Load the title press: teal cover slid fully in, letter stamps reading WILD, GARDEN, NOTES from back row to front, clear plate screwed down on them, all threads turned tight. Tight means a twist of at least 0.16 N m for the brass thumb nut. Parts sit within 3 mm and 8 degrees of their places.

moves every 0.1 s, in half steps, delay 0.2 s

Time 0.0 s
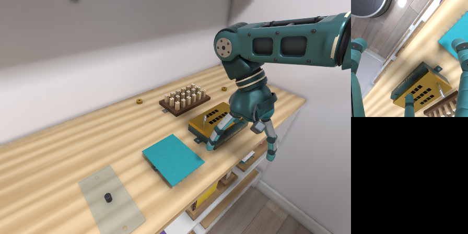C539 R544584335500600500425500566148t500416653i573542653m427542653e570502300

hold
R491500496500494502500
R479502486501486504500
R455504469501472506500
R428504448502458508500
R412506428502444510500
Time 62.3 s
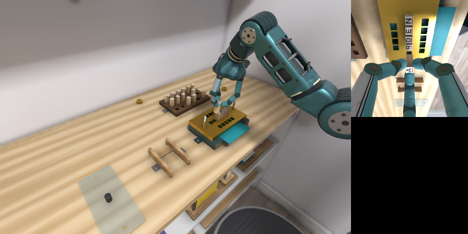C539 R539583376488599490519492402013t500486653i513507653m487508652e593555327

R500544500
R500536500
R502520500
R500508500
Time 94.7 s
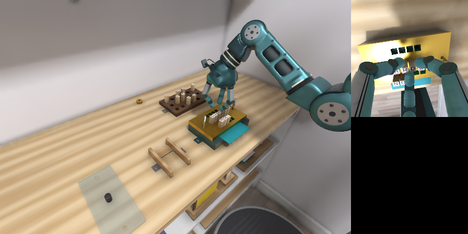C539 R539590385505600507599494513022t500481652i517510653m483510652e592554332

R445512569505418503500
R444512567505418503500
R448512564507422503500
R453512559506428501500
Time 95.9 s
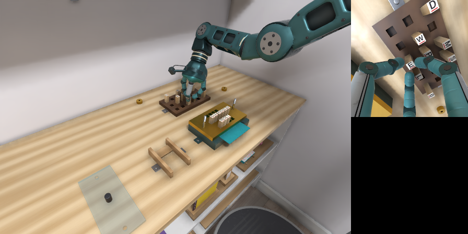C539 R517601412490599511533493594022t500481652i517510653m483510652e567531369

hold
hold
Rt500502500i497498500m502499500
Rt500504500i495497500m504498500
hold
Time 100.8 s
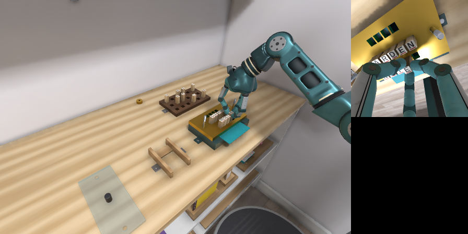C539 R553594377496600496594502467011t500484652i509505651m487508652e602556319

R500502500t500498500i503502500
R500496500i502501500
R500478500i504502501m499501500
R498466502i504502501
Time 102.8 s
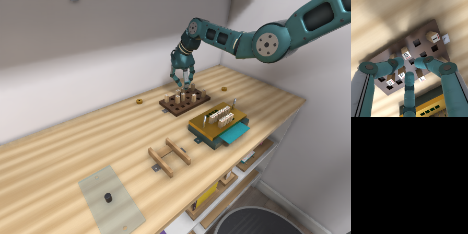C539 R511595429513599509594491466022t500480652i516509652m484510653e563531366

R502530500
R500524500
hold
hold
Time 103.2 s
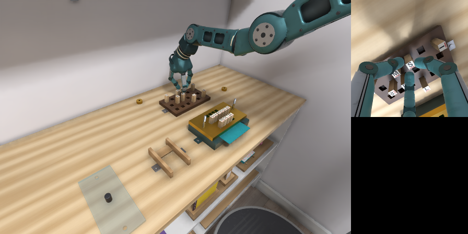C539 R510601431512599510594492466022t500480652i516509652m484510653e560526370

R500500500
hold
Rt500503500i498499500m503499500
Rt500505500i496498500m504497500
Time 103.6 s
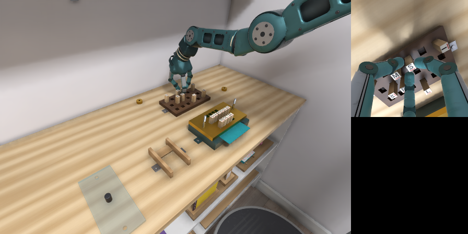C539 R510602431512599510594492466022t500480652i516509652m484509653e560526370

Rt500505500
Rt500505500i496498500m505497500
Rt500501499i498499499m502499499
Rt500504497i494497496m506496496
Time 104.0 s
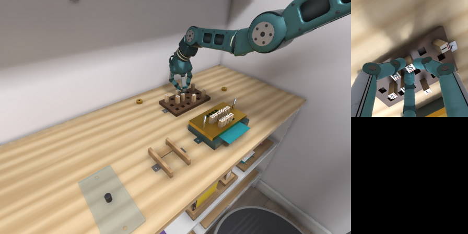C539 R510602431512599510594492466015t500484653i514508653m486508653e560526370

R500498500t500506496i491495494m509495494
R500482500i492495496
R500460500i493496497
R505432495m508496496
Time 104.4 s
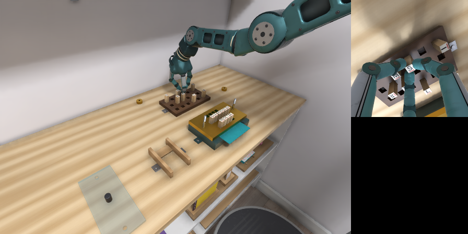C539 R510601431512599510594492466013t500485652i513507651m488507652e560526370

R512416487
R532428465
R551452440
R571478418
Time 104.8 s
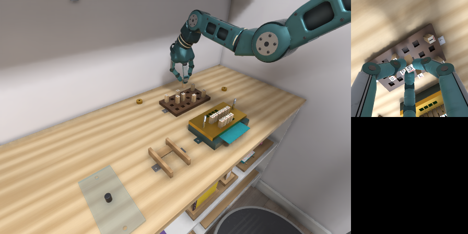C539 R512587429511599511594493466013t500485652i513507652m488507652e563530367

R581492406
R588502400
R587502398
R587502398
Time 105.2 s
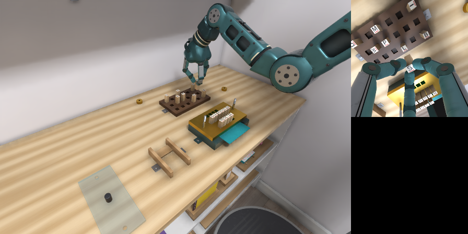C539 R524583414511599511594493466013t500485652i513507652m488507652e574544353

R586502401
R584502405
R576502413
R556502435
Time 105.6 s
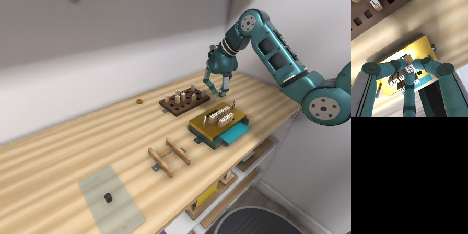C539 R544583391511599511594493466013t500485652i513507652m488507652e589553335

R535502460
R515502483
R505502495
hold
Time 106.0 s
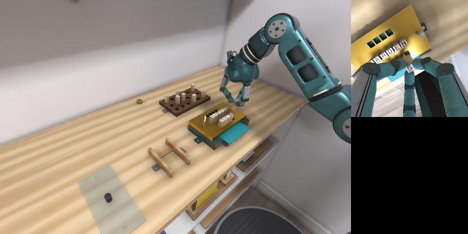C539 R554583379512599511594493466013t500485652i513507652m488507652e600556322

R500500500
R500500500
R502504502493500506500
R503512505488498511500
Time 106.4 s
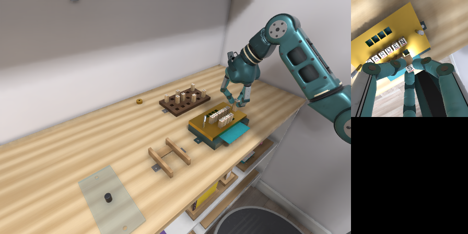C539 R555583379512599510594492466013t500485652i513507652m488507652e600556321

R503530505
R500544502496498503500
R502546498
R502536500
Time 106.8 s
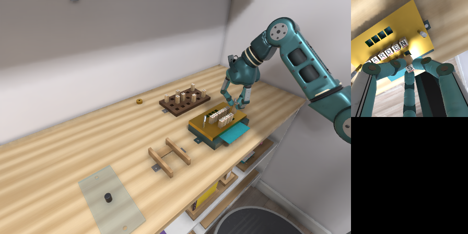C539 R555586379507600505594495467013t500485652i513507652m488507652e600556321

R500522500
hold
Ri494495496m507495496
Ri494495496m507495496
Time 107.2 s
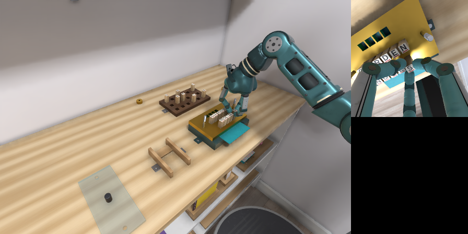C539 R555593379507600504595494468013t500485652i513507652m488507652e602556319

Ri494495496m507495496
Rt500505498i495496497m505496497
R500504500t500502499i498499499m502499499
R500506500t500499500i501500500m499500500
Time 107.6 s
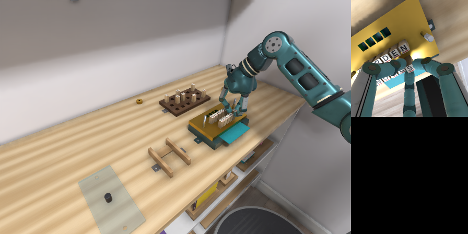C539 R555593379507600504595495468013t500485652i513507651m488507652e602556319

R500508500t500498500i501501500
R500508500t500498500i502501500m499501500
R500504500t500498500m499501500
R500496500
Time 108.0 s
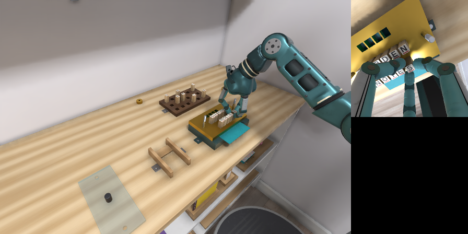C539 R555595379507600504595495468016t500483652i514508652m486508652e602556318

R500478500i501501500m498501500
R498464500m498501500
R491466506500492500500i502501500
R477480515502480500500t500499500
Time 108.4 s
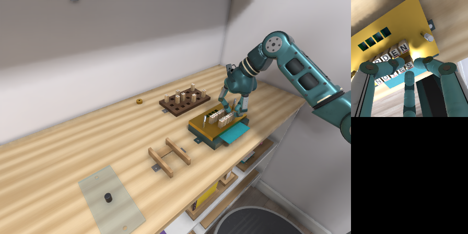C539 R555593379507600504595495468019t500481652i515509652m485509652e602556319

R455496530504460499500
R436506544506442501500i500500501
R420512555506428501500
R415514561508422500500
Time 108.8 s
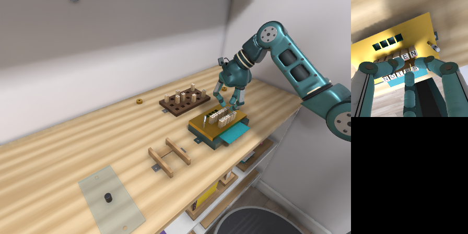C539 R548589384506599508599495488022t500481652i517510652m484509652e598556325

R411514561508420500500
R410512559509418502500
R411512561509418502500
R415512561508420500500
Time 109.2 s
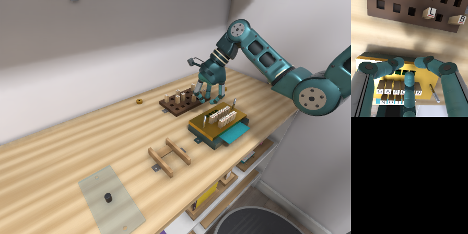C539 R530592396500599515591494542022t500480652i517510653m484509652e586552341

R420512557506426501500
R427512550506434501500
R445510538504448501500
R463510526504462501500
